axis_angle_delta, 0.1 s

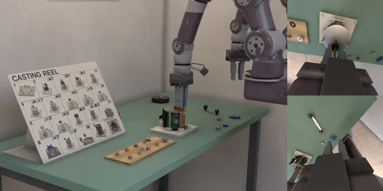R 325 -241 1022, -1 1 -100, -71 -71 0, 23. L 393 131 962, 0 1 -100, 0 -100 -1, 23. Base. Camera -420 1584 1348, 55 -81 -21, -83 -56 1

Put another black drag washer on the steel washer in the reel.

right position: 0.0 0.0 0.0
left position: 0.0 0.0 0.0; gripper: 3.3
base: 0.0 0.0 0.0
